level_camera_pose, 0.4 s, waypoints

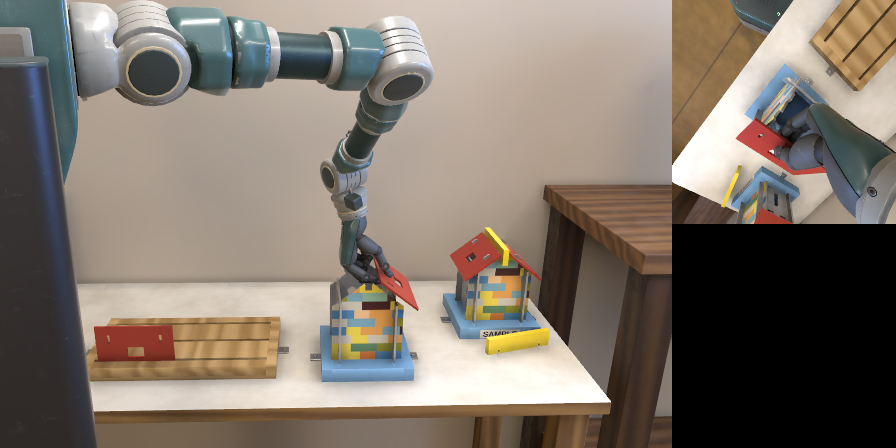R 102 481 1109, 77 64 4, -64 77 -8, 0, tips 16 40 124, 23 54 125, 5 53 125, -9 40 61, -21 39 55. Base. Camera 673, 0 32 95, 100 -1 0
R525620527577564504436577492000t500500500i500500500m500500500r500500500l500500500 B500500500

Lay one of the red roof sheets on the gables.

R524622527576565504436576492000t504527487i497486494m500487493r500500501l501501500
